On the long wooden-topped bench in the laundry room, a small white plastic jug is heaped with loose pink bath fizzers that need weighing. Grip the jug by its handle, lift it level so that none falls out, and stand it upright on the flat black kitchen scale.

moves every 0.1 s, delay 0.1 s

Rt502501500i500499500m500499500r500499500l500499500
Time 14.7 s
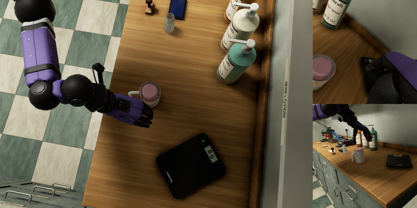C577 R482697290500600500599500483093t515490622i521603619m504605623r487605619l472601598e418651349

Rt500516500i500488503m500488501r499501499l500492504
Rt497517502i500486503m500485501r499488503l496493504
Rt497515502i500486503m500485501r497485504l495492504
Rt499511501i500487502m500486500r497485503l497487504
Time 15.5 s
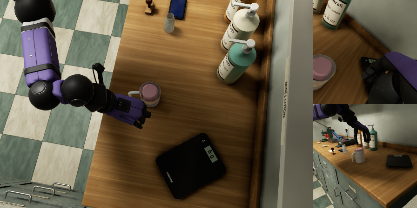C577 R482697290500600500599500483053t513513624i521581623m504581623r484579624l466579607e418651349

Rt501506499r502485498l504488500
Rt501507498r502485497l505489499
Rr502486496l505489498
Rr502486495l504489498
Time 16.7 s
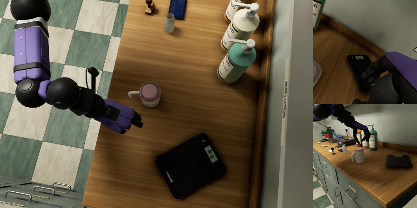C577 R478694284515599503591488461044t515521622i521580623m504581623r491533606l478542600e413654352

R483498492504514489500r500498496
R482499495504514488500r500498496
R482500497504513488500r500498496
R482502501505512488500r500498496
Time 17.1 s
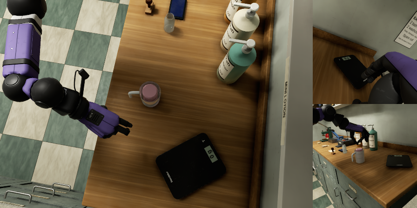C577 R471694281532595505579477443044t515521622i521580623m504581623r491530601l479541600e407658358

R482501503505512487500r500498496
R482502506505512486500r501498496
R482502509505511486500r501499496
R483502511506510486500r500499496
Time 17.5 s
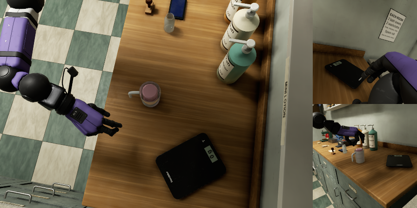C577 R464694282550587505562469428044t515521622i521580623m504581623r491527596l479541600e403662366

R484502513506509485500r500499496
R486502515507508485500r500499496
R488502517507508485500r500499496
R490502518507508485500r500499496
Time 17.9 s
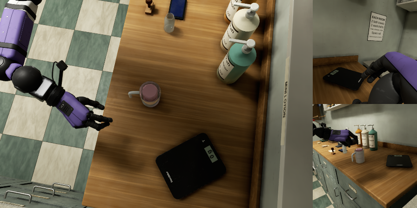C577 R458694288567574505545465418044t515521622i521580623m504581623r492526591l479541600e400666376

R491503520507507485500r500500496
R492502520508506484500r500500496
R494502521508506484500r500500496
R497503521508505485500r500500495
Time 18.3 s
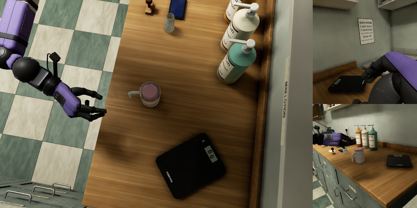C577 R455694296582556505528467410044t515521622i521580623m504581623r491526586l479541600e400669387

R498503521509505485500r500500495
R499504521509505484500r500500495
R500505522509505485500
R502506520510504485500
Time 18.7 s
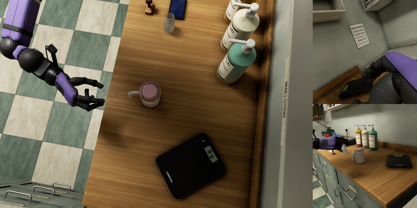C577 R454695305593536504515474405044t515521622i521580623m504581623r491526579l479541600e401670397

R503507519511504485500
R504510519511504486500
R505513519511504487500
R506514515511503489500
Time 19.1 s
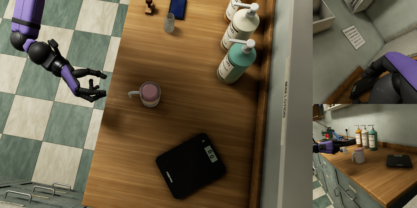C577 R456698313599516503505488401044t515521622i521580623m504581623r491526579l480541600e404670405

R506513513510502491500
R504509508507502494500
hold
hold
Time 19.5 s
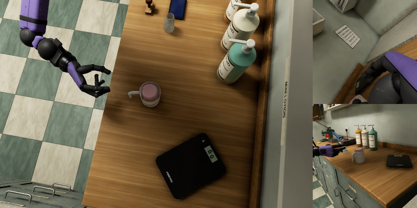C577 R458702318600505501501500400044t515521622i521580623m504581623r491526579l480541600e405670410

hold
hold
R500503500
R500509500e500509500
R500517500e500518500
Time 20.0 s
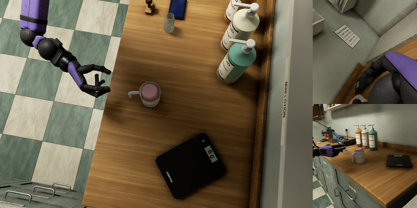C577 R458702318600505501501500400044t515521622i521580623m504581623r491526579l480541600e405670410

R500524501e500523499
R500526500e499522497
R500524500e499521498
R500521500e500521500
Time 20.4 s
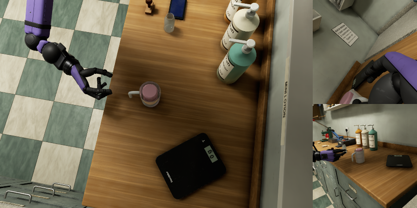C577 R458711318600505501501500400044t515521622i521580623m504581623r491526579l480541600e405678409

R500521501e500521500
R500520500e500521501
R500514500e501521503
R500506500
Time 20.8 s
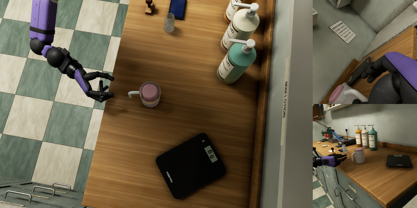C577 R458720318600505501501500400044t515521622i521580623m504581623r491526579l480541600e405687409

hold
hold
hold
hold
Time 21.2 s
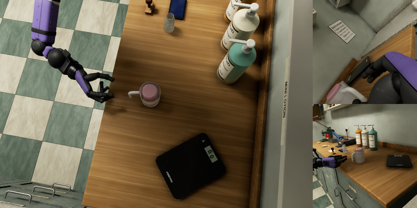C577 R458722318600505501501500400044t515521622i521580623m504581623r491526579l480541600e405690410

R512504497
R524507495500501500500
R531508495500502500500
R531507496500502501500
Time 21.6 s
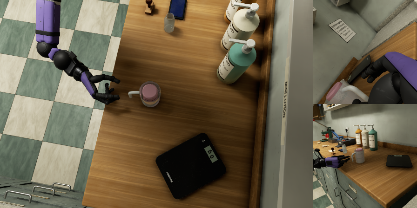C577 R464723316600505500500500400044t515521622i521580623m504581623r491526579l480541600e404690410

R530505497
R528503497500501500500
R523502499
R518501500
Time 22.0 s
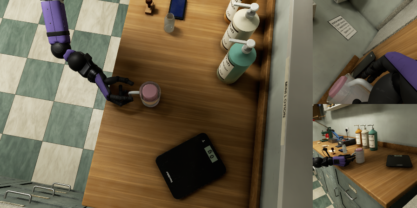C577 R476725315600505499499500400044t515521622i521580623m504581623r491526579l480541600e403690409

R510501500
hold
hold
hold
Rt500504500i500493500m500493500
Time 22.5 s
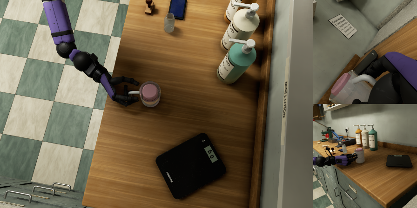C577 R480726315600505499499500400044t515521622i521580623m504581623r491526579l480541600e402690409

Rt500519500i500494501m499494502
Rt503529492i500494500m499494501
Rt505532487i500493500m499494501
Rt506527485i500491499m500493501
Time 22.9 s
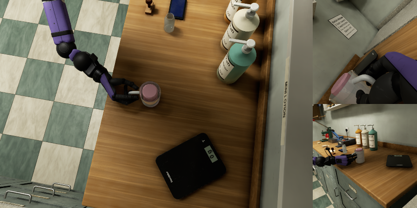C577 R480726315600505499499500400014t517544618i521573624m503574624r491526579l480541600e402690409

Rt503516491i500492499m500493501
Rt504516490i500490499m501492500
Rt506519485i500493499m501490498
Rt507521482m501490498
